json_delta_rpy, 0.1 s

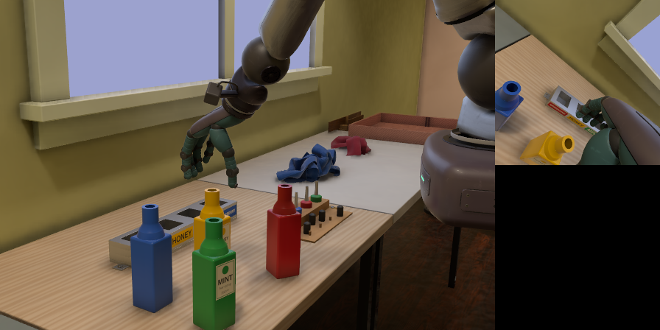R 512 -42 203, -2 -8 -100, 94 -34 0, 82, tips 15 -2 124, 21 95 125, 4 96 125, -12 96 122, -27 92 108. Base. Camera 190 869 458, 26 -94 -24, -96 -27 1

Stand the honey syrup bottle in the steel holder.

{"arm": {"position": {"x": -0.7, "y": 0.2, "z": -11.4}, "rotation": {"roll": 1.1, "pitch": -0.6, "yaw": 0.0}, "grip": 0.75, "index": {"index_x": 0.0, "index_y": -1.2, "index_z": 0.0}, "middle": {"middle_x": 0.0, "middle_y": -1.0, "middle_z": 0.0}, "ring": {"ring_x": 0.0, "ring_y": -1.0, "ring_z": 0.0}, "little": {"little_x": 0.1, "little_y": -1.7, "little_z": -0.3}}}
